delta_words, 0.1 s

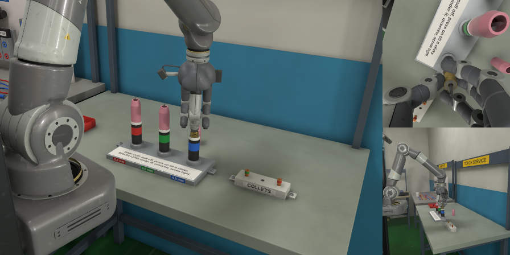R 23 422 967, -1 100 0, 4 0 100, 15, tips 0 -13 174, 30 0 172, 0 25 179, -30 0 172. Camera 570, 1 41 91, 100 -3 0

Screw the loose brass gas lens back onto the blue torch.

R left 2 up 1 away 3 cw 24 close 15t500518491i500502501m500474491r500502501
